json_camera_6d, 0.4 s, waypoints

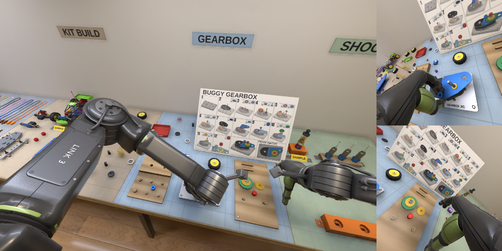R 317 199 558, 1 76 65, 21 -63 75, 96, tips 15 -13 123, 24 105 124, 6 106 125, -10 40 66, -21 39 59. L 42 229 597, 2 77 64, 31 60 -74, 11, tips 15 -34 124, 24 -60 124, 6 -60 125, -10 -40 62, -21 -40 56. Base. Camera 627, 0 -76 -65
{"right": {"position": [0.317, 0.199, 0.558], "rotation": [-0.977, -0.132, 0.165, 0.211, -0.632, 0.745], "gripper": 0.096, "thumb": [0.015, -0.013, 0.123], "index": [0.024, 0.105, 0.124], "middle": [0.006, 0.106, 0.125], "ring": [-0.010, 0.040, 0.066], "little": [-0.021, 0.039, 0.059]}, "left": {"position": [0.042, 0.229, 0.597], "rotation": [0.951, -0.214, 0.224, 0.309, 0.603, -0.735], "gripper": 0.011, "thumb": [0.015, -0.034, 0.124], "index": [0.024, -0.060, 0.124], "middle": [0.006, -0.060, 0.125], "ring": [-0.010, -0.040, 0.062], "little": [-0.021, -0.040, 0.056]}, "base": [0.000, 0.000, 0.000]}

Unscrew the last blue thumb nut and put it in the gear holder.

{"right": {"position": [0.316, 0.200, 0.558], "rotation": [-0.977, -0.132, 0.164, 0.211, -0.640, 0.739], "gripper": 0.096, "thumb": [0.015, -0.012, 0.123], "index": [0.024, 0.105, 0.124], "middle": [0.006, 0.106, 0.125], "ring": [-0.010, 0.040, 0.066], "little": [-0.022, 0.040, 0.059]}, "left": {"position": [0.042, 0.229, 0.599], "rotation": [0.310, -0.618, 0.722, 0.950, 0.185, -0.250], "gripper": 0.000, "thumb": [0.017, -0.049, 0.119], "index": [0.023, -0.056, 0.123], "middle": [0.006, -0.054, 0.123], "ring": [-0.010, -0.041, 0.057], "little": [-0.021, -0.040, 0.053]}, "base": [0.000, 0.000, 0.000]}
